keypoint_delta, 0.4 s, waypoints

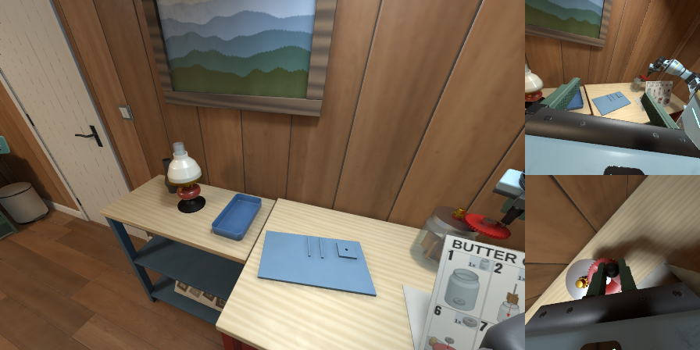R 656 339 391, 41 87 29, 56 1 -83, 22. L -283 87 176, 73 14 67, 68 -2 -73, 110. Base. Camera 1451, 0 51 86, 100 0 0

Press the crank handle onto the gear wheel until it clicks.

R500507500512500483489500517 L500500500
